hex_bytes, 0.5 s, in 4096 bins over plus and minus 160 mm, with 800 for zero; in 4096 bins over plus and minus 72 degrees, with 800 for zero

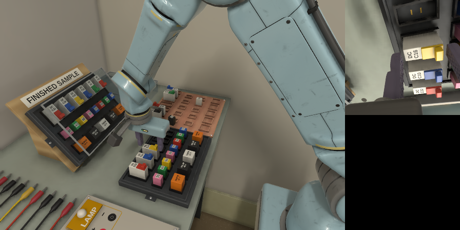R -79 430 489, 3 100 8, 94 0 -34, 50. Base. Camera 1351, 1 57 82, 100 -1 0

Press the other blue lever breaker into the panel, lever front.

C0372B71F7FB7E48014F1800800800
